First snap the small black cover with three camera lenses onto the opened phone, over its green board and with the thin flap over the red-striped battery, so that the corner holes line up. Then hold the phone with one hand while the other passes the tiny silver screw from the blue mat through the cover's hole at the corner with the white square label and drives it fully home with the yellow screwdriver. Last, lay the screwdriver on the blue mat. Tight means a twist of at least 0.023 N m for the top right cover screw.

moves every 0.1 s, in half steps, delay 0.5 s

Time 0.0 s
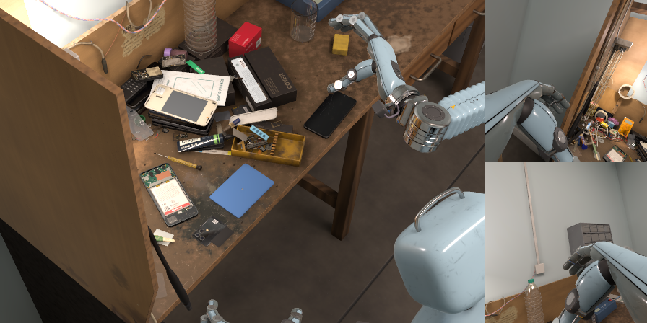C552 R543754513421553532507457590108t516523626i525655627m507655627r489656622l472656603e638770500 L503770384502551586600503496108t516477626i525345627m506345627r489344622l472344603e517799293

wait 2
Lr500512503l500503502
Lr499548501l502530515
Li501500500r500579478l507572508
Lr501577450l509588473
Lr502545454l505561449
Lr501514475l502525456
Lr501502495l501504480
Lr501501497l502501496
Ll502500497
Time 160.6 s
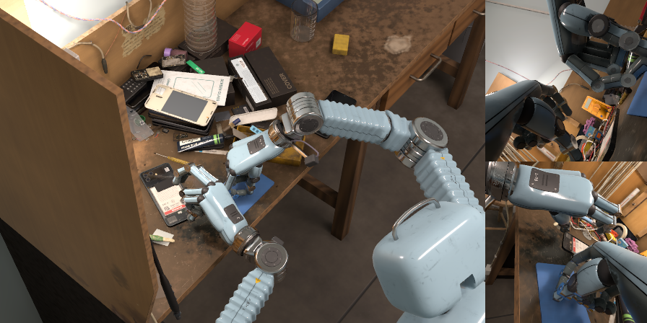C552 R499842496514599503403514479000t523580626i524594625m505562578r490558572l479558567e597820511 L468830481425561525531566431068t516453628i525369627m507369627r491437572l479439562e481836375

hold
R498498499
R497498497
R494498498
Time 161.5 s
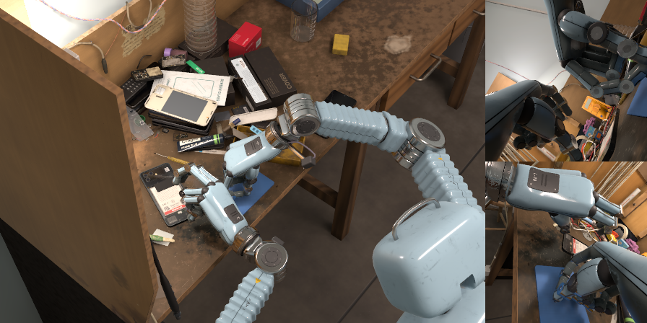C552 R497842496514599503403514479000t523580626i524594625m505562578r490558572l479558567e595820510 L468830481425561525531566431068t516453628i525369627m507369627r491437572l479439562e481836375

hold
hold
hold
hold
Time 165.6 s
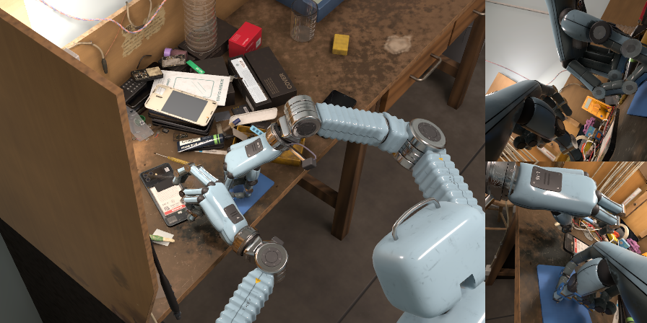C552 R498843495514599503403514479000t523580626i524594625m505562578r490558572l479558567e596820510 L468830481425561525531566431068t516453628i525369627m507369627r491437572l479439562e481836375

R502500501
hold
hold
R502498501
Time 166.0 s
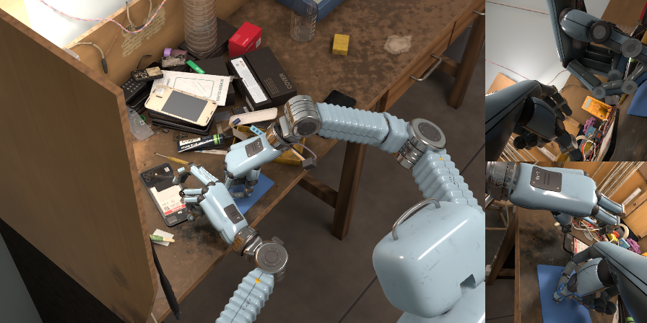C552 R498843495514599503403514479000t523580626i524594625m505562578r490558572l479558567e596820511 L468830481425561525531566431068t516453628i525369627m507369627r491437572l479439562e481836375

hold
hold
hold
hold
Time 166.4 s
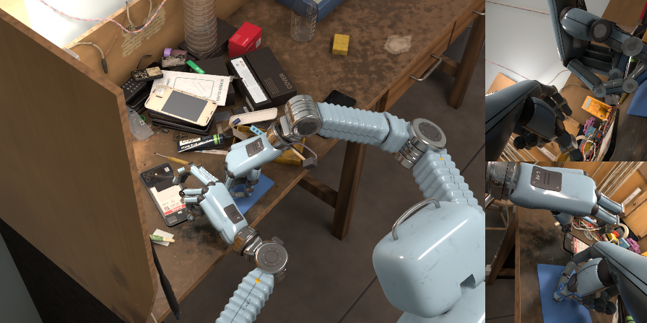C552 R498843496514599503403514479000t523580626i524594625m505562578r490558572l479558567e596820511 L468830481425561525531566431068t516453628i525369627m507369627r491437572l479439562e481836375

hold
hold
hold
R501500498500494500500 L502498501
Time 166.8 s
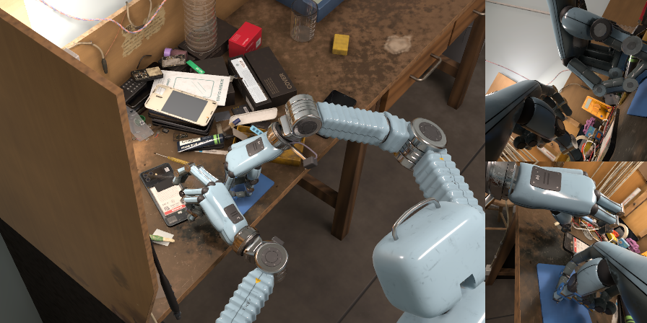C552 R498843496514599503403514479000t523580626i524594625m505562578r490558572l479558567e596820511 L468830481425561525531566431068t516453628i525369627m507369627r491437572l479439562e481836375

R501500498500488500500 L503498503500502500500
R503500500500484500500 L503500503
R503498497500482500500e496496499 L503500503500504500500
R503500497500482500500 L503500505
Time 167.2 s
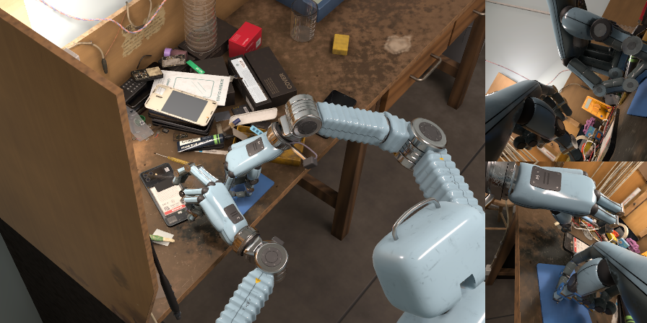C552 R498843496514599503403514479000t523580626i524594625m505562578r490558572l479558567e596820511 L468830481425561525531566431068t516453628i525369627m507369627r491437572l479439562e481836375

R503498497500482500500 L502498504500504500500
R501498498500482500500 L502498504
R501498498500484500500 L503498503500502500500
R503500500500490500500 L505498504500504500500
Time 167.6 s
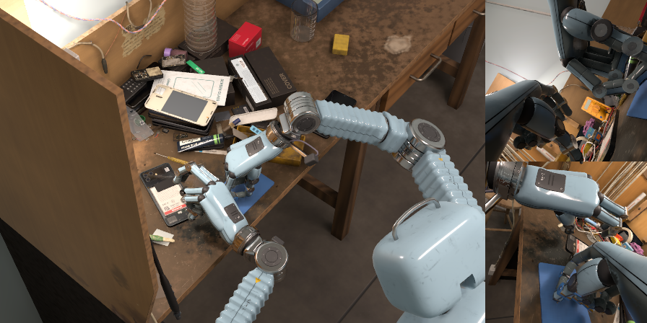C552 R499843496514599504405514471000t523580626i524594625m505562578r490558572l479558567e595821510 L469829481425561526530566431068t516453628i525369627m507369627r491437572l479439562e481836375

L505498504
L502500501
L500500500
hold
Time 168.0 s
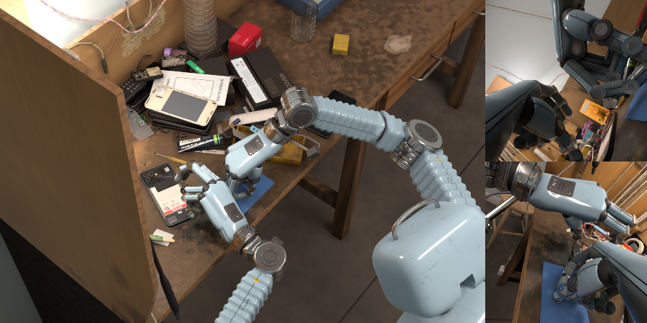C552 R499843495513599506410514458000t523580626i524594625m505562578r490558572l479558567e594821510 L469830482426561527528566430068t516453628i525369627m507369627r491437572l479439562e481836374

hold
hold
R500498497
R501498496
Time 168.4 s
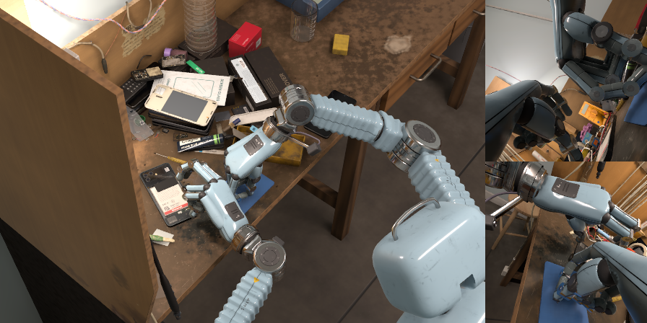C552 R499843496512599507412514454000t523580626i524594625m505562578r490558572l479558567e593821510 L470829483426561529527566430068t516453628i525369627m507369627r491437572l479439562e481836374

R503496497
R501492498
R501490498500502500500
R502492501500506500500
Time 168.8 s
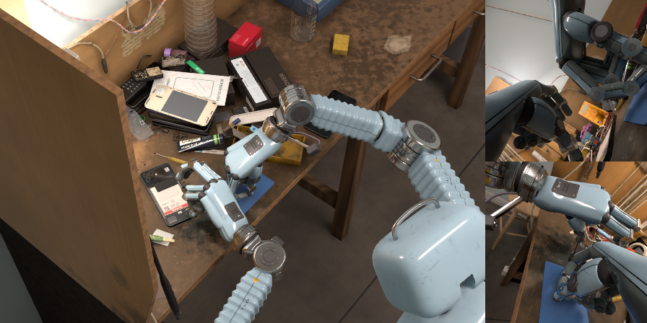C552 R499843495513599506412514454000t523580626i524594625m505562578r490558572l479558567e593821510 L470830483426561529527566430068t516453628i525369627m507369627r491437572l479439562e481836374

R505494507500516500500
R507496511500524503500
R508498512500526503500
R507498511499526502500
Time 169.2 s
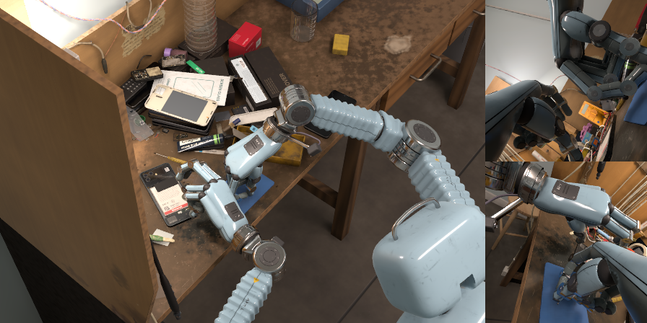C552 R499842495512599507412514454000t523580626i524594625m505562578r490558572l479558567e593820510 L470830483426561529527566430068t516453628i525369627m507369627r491437572l479439562e481836374

R507498511500528500500
R507498511500526500500
R503498505499514502500
R500500503500504500500
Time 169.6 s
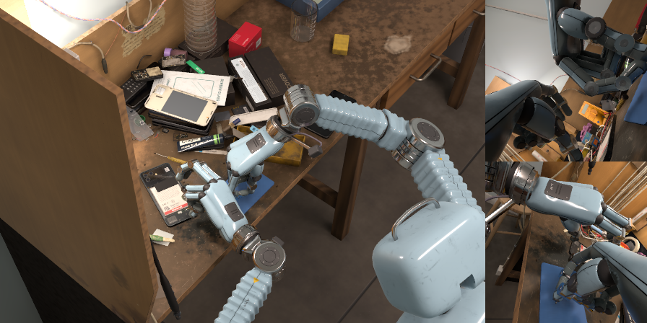C552 R500841496512599505408514464000t523580626i524594625m505562578r490558572l479558567e596820511 L470830483426561529527566430068t516453628i525369627m507369627r491437572l479439562e481836374

R500498500
hold
hold
hold
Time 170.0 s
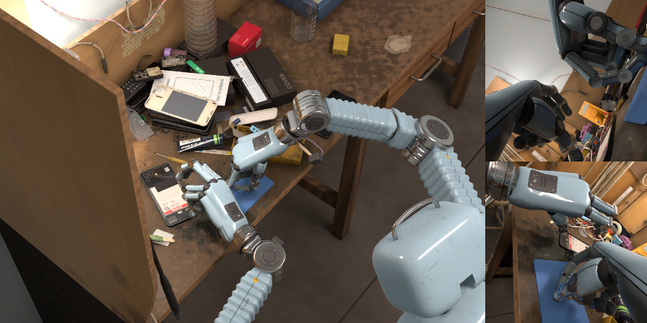C552 R501840499513599502402513484000t523580626i524594625m505562578r490558572l479558567e600819512 L470830483426561529527566430068t516453628i525369627m507369627r491437572l479439562e481836374

Rt500494501
hold
Rt500495501
Rt500499500
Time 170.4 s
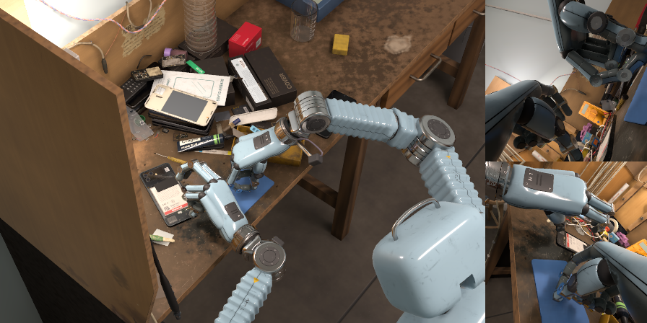C552 R501840499513599502402513486000t523580626i524594625m505562578r490558572l479558567e601819512 L470830483426561529527566430068t516453628i525369627m507369627r491437572l479439562e481836374

Rt500502500
hold
hold
Rt500500499
Rt499498500
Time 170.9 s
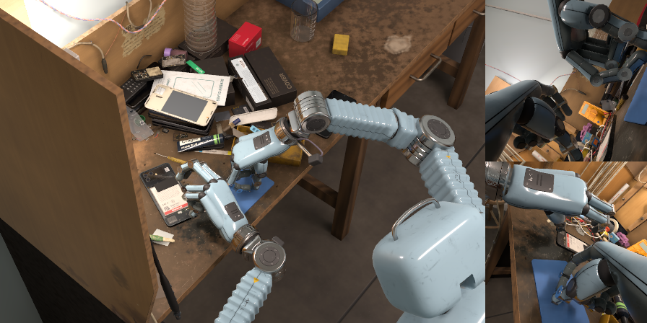C552 R501840499513599502402513486000t523575627i524592625m505562578r490558572l479558567e601819512 L470830483426561529527566430068t516453628i525369627m507369627r491437572l479439562e481836374

Rt499497500
Rt499500500
Rt500499500
Rt500497501
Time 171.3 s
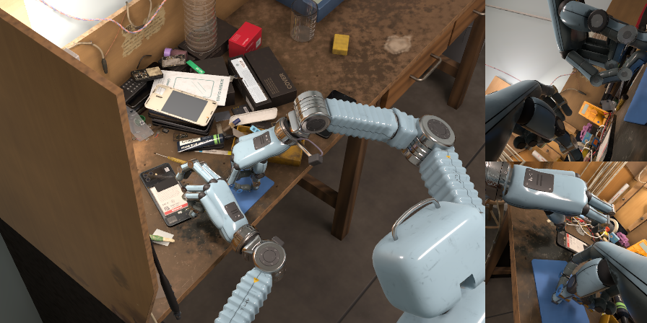C552 R501840499513599502402513486000t523577627i524592625m505562578r490558572l479558567e601819512 L470830483426561529527566430068t516453628i525369627m507369627r491437572l479439562e481836374

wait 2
Rt499500500
hold
Rt500501500
Rt500503499
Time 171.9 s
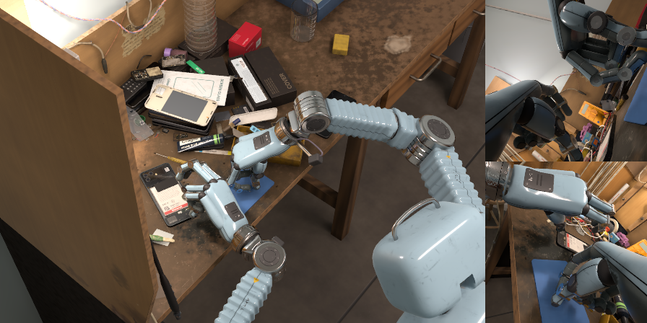C552 R501840499513599502402513486000t523573628i524592625m505562578r490558572l479558567e601819512 L470830483426561529527566430068t516453628i525369627m507369627r491437572l479439562e481836374

hold
R500500500500502500500t500502499
R500502500500514500500
R500504500500524500500
R500500500500518500500
hold
Rt500501500
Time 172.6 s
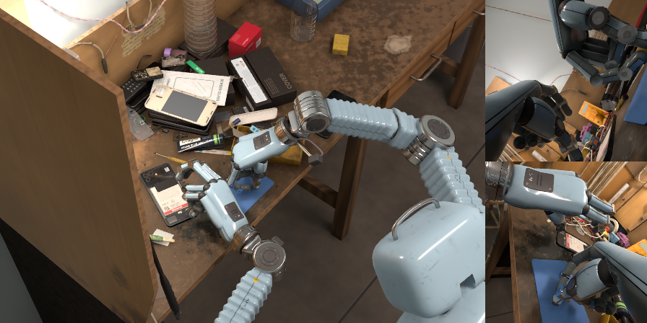C552 R501840499513599502402513486000t523575627i524592625m505562578r490558572l479558567e601819512 L470830483426561529527566430068t516453628i525369627m507369627r491437572l479439562e481836374

R501500498
hold
hold
Rt500498500
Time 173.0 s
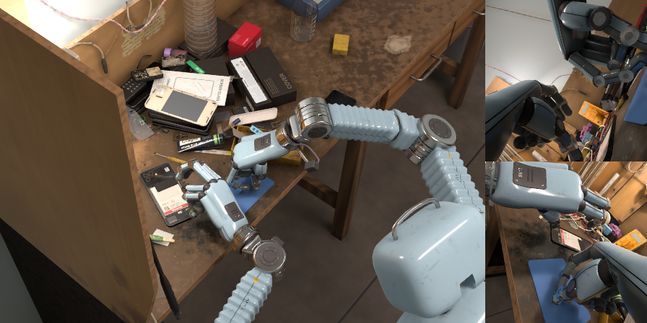C552 R501841499513599500401513498000t523576627i524592625m505562578r490558572l479558567e601818512 L470830483426561529527566430068t516453628i525369627m507369627r491437572l479439562e481836374

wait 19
Rt499501500
hold
hold
Rt500501500
Rt500501500
hold
Rt500501500
Rt500501500
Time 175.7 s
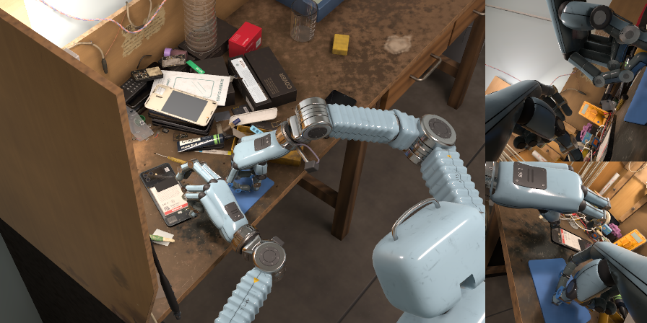C552 R501841499513599500401513498000t522575627i524592625m505562578r490558572l479558567e601818512 L470830483426561529527566430068t516453628i525369627m507369627r491437572l479439562e481836374

hold
hold
Rt500501500
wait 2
Rt500501500
hold
Rt500502500
Rt500504499
hold
Rt500504499
Rt500504499
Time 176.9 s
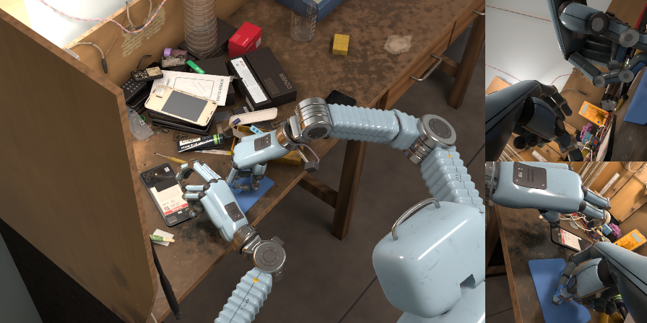C552 R501841499513599500401513498000t523578627i524592625m505562578r490558572l479558567e601818512 L470830483426561529527566430068t516453628i525369627m507369627r491437572l479439562e481836374

R500500500
R500502500501502498500t500504499
R500502500500502497500
R501502498500502497500
R500502500500502497500
R498502499500502497500t500504499
R498502499501502496500
R500502500501502496500
Rt500502499
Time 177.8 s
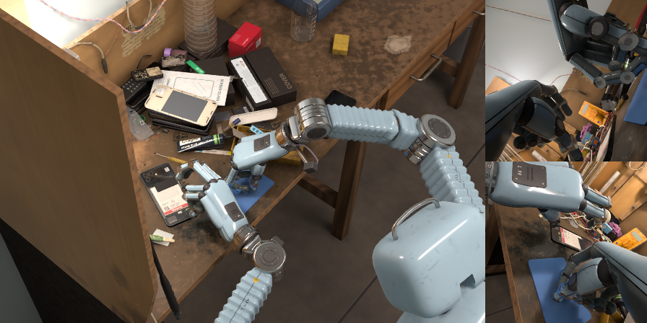C552 R501841499514599500401514499000t523580626i524593625m505562578r490558572l479558567e601818512 L470830483426561529527566430068t516453628i525369627m507369627r491437572l479439562e481836374

Rt500503499
hold
Rt500501500
Rt501503499
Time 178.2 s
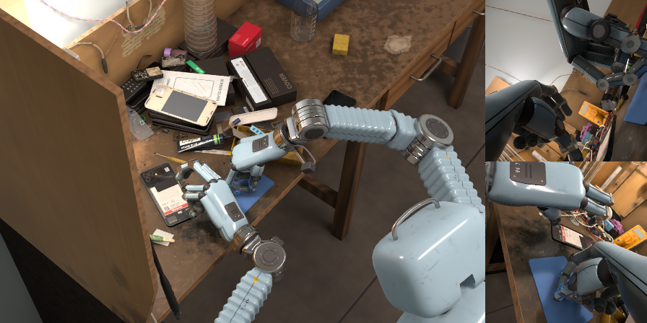C552 R501842499517599500401517500000t523581626i524594625m505562578r490558572l479558567e599818511 L470830483426561529527566430068t516453628i525369627m507369627r491437572l479439562e481836374

hold
Rt501507497
R501498498
R501496498t500505498
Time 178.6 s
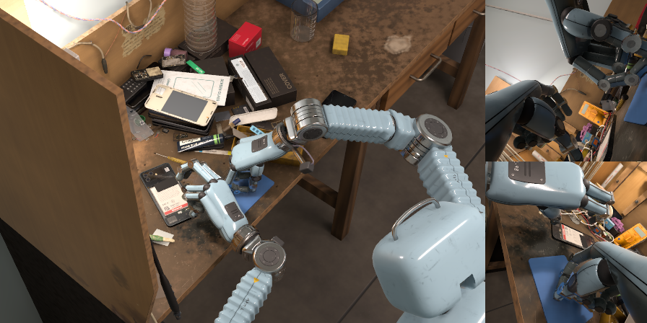C552 R501842499518598500402518501000t523581626i524594625m505562578r490558572l479558567e599818511 L470830483426561529527566430068t516453628i525369627m507369627r491437572l479439562e481836374

R503494500501502506500
R506496499501502508500
R504498501501500506500
hold
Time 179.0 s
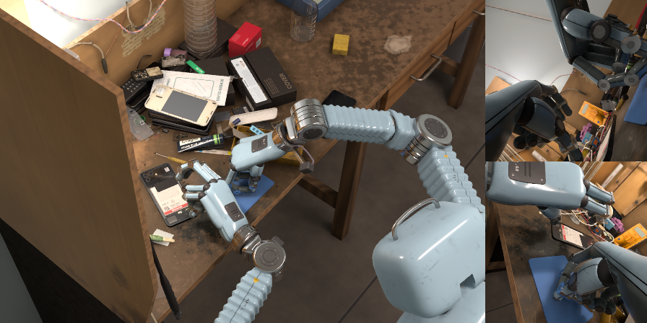C552 R501842499518598500402518501000t524582626i524594625m505562578r490558572l479558567e599818511 L470830483426561529527566430068t516453628i525369627m507369627r491437572l479439562e481836374

hold
R501500498
hold
hold
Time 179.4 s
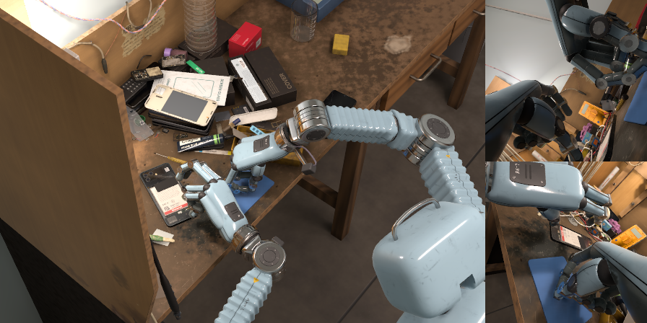C552 R502842499514599500401514502000t524583625i524595625m505562578r490558572l479558567e601818512 L470830483426561529527566430068t516453628i525369627m507369627r491437572l479439562e481836374

Rt500494501
hold
Rt500494501
Rt500496501
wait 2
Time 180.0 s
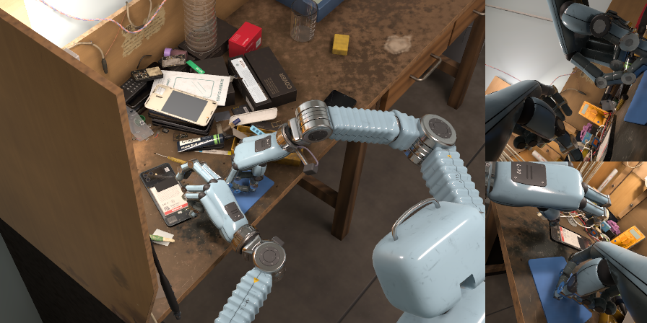C552 R502842499514599500401514501000t524583625i524595625m505562578r490558572l479558567e601818512 L470830483426561529527566430068t516453628i525369627m507369627r491437572l479439562e481836374

Rt499499500
hold
hold
Rt500499500
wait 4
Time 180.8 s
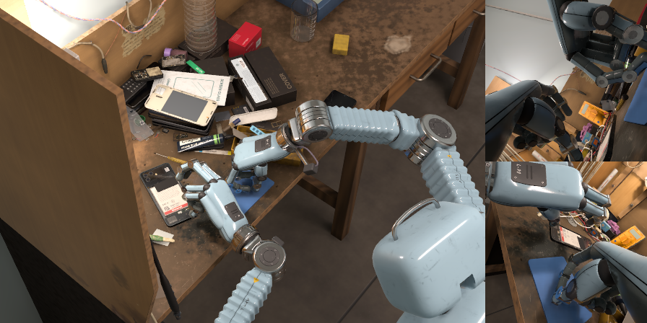C552 R502842499514599500401514501000t523574627i524592625m505562578r490558572l479558567e601818512 L470830483426561529527566430068t516453628i525369627m507369627r491437572l479439562e481836374

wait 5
R498498499500500497500
R497500500
R496500499499500494500
R497500500499500494500
hold
R500500500
Re500494500
hold
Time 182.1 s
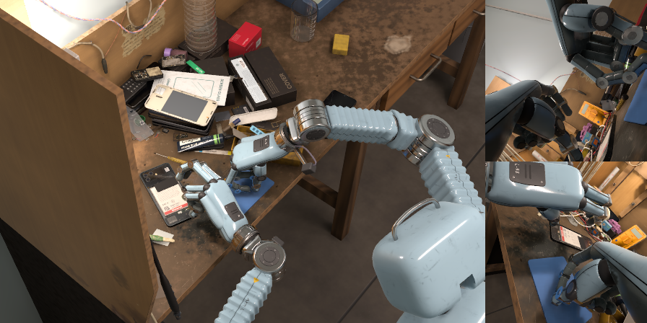C552 R501842499516599500401516501000t523574627i524592625m505562578r490558572l479558567e600818512 L470830483426561529527566430068t516453628i525369627m507369627r491437572l479439562e481836374

R501500498
R501502498
R500502500
R500502500
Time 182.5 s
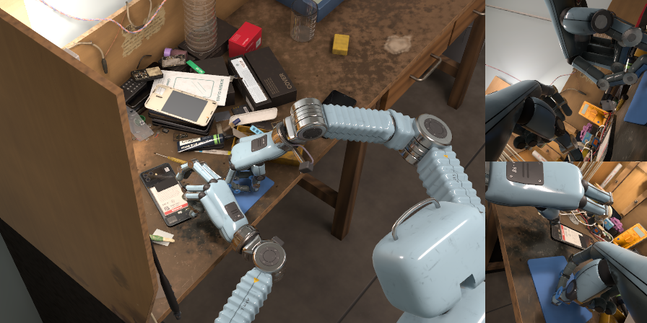C552 R501842499518598500402518501000t523574627i524592625m505562578r490558572l479558567e599818511 L470830483426561529527566430068t516453628i525369627m507369627r491437572l479439562e481836374

hold
hold
R501500498
hold
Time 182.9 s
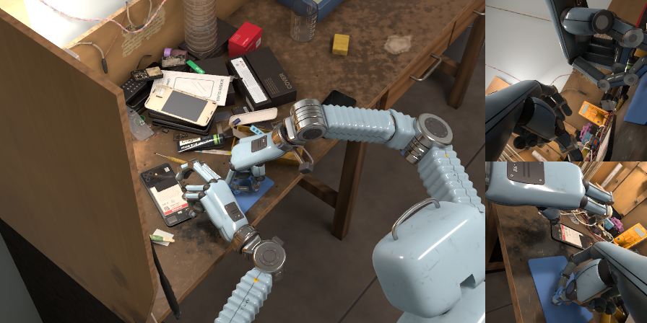C552 R501842499517598500402517501000t523574627i524592625m505562578r490558572l479558567e599817511 L470830483426561529527566430068t516453628i525369627m507369627r491437572l479439562e481836374

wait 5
R502500501
hold
hold
hold
Rt499501500
hold
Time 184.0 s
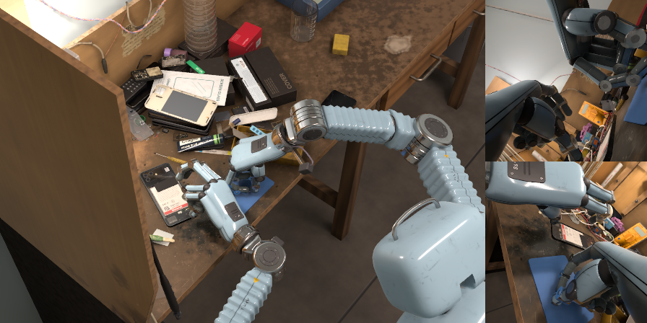C552 R501843499517598500402517501000t523574627i524592625m505562578r490558572l479558567e599817511 L470830483426561529527566430068t516453628i525369627m507369627r491437572l479439562e481836374

hold
Rt500501500
Rt500501500
hold
Rt500501500
Rt500501500
hold
Rt500501500
hold
Rt500501500
hold
Rt500501500
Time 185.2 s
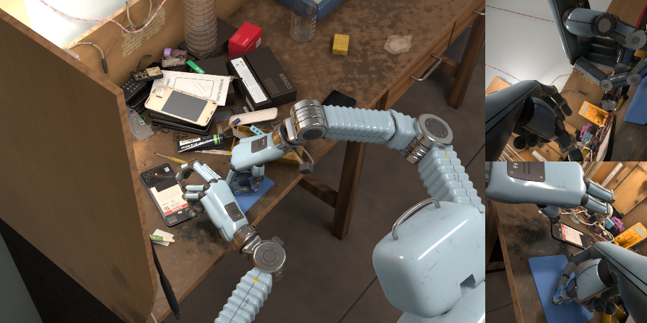C552 R501843499517598500402517501000t522575627i524592625m505562578r490558572l479558567e599817511 L470830483426561529527566430068t516453628i525369627m507369627r491437572l479439562e481836374

hold
hold
hold
Rt499501500
hold
hold
Rt500501500
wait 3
R500500500501500498500
R500500500501500496500
R498500499t500501500
R498500499500500497500
R500500500500500497500
R500500500501500496500
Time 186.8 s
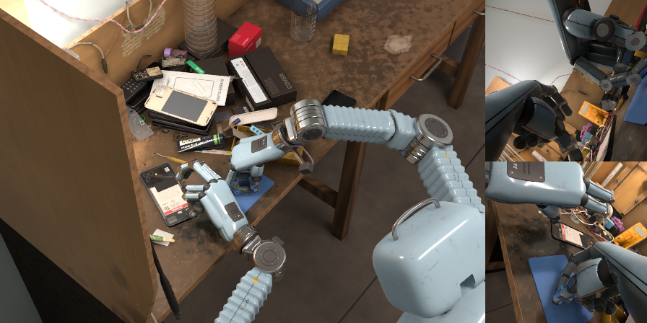C552 R501843499518598500402518501000t522576628i524592625m505562578r490558572l479558567e599817511 L470830483426561529527566430068t516453628i525369627m507369627r491437572l479439562e481836374

hold
hold
hold
hold
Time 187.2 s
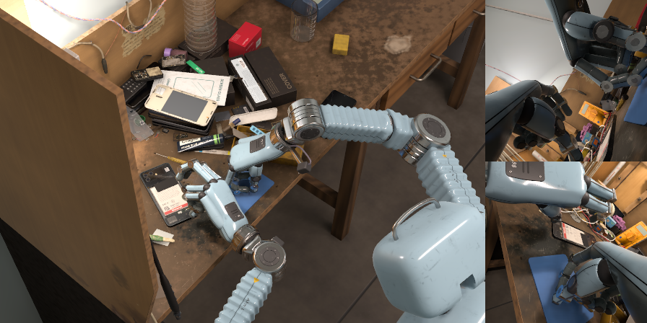C552 R501843499520598500402520501000t522576628i524592625m505562578r490558572l479558567e598817511 L470829483426561529527566430068t516453628i525369627m507369627r491437572l479439562e481836374

Rt500501500
hold
hold
Rt500501500i500499500
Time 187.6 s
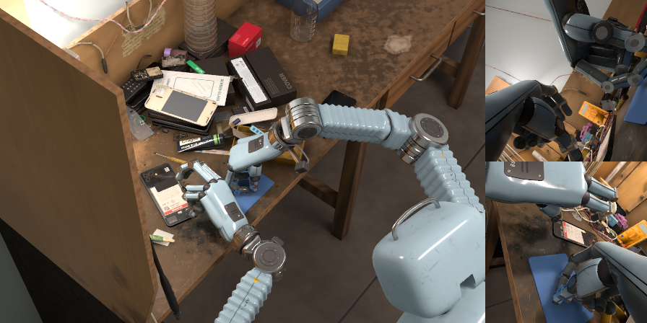C552 R501843499522597500403522501000t523577627i524592625m505562578r490558572l479558567e596816511 L470830483426561529527566430068t516453628i525369627m507369627r491437572l479439562e481836374

hold
R501498498
hold
hold
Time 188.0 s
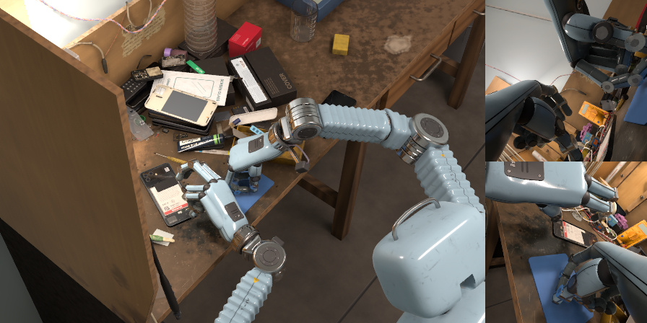C552 R501843499522598500403522501000t523577627i524592625m505562578r490558572l479558567e597816511 L470830483426561529527566430068t516453628i525369627m507369627r491437572l479439562e481836374

R500496500
hold
R498496499
hold
